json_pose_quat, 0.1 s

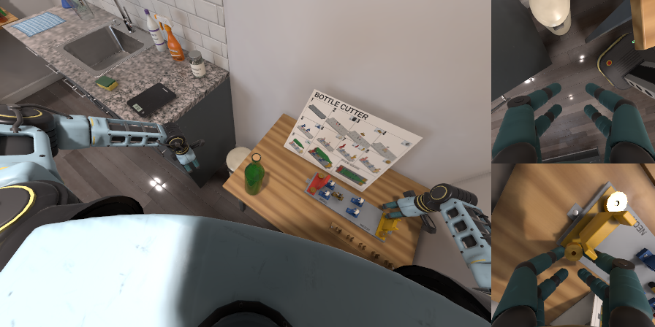R 366 -545 51, 0 0 -100, -30 95 0, 22, tips 19 -18 131, 19 20 131, -19 15 130, -19 -15 130. L 384 325 72, 0 0 -100, -71 -71 -1, 33, tips 19 25 131, 19 -25 131, -19 -25 131, -19 25 131. Base. Camera 114 13 744, 44 10 -89, 22 -98 0
{"right": {"position": [0.366, -0.545, 0.051], "rotation": [0.001, -0.153, 0.988, 0.001], "gripper": 0.022, "thumb": [0.019, -0.018, 0.131], "index": [0.019, 0.020, 0.131], "middle": [-0.019, 0.015, 0.130], "ring": [-0.019, -0.015, 0.130]}, "left": {"position": [0.384, 0.325, 0.072], "rotation": [0.002, -0.924, 0.383, -0.002], "gripper": 0.033, "thumb": [0.019, 0.025, 0.131], "index": [0.019, -0.025, 0.131], "middle": [-0.019, -0.025, 0.131], "ring": [-0.019, 0.025, 0.131]}, "base": [0.000, 0.000, 0.000]}

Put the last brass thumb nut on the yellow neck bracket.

{"right": {"position": [0.366, -0.545, 0.043], "rotation": [0.000, -0.152, 0.988, 0.001], "gripper": 0.006, "thumb": [0.019, -0.013, 0.130], "index": [0.019, 0.011, 0.128], "middle": [-0.019, 0.011, 0.129], "ring": [-0.019, -0.012, 0.129]}, "left": {"position": [0.384, 0.326, 0.072]}}
